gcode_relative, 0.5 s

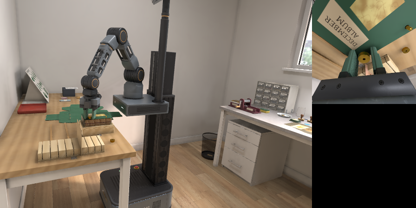R 409 244 105, 0 0 -100, -87 49 0, 31. Base. Camera 612 1355 460, -47 -85 -23, -88 47 8

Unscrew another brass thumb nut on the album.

G91 G1 X0.0 Y0.0 Z0.0 A0.0 B0.0 C-9.5 S0.9
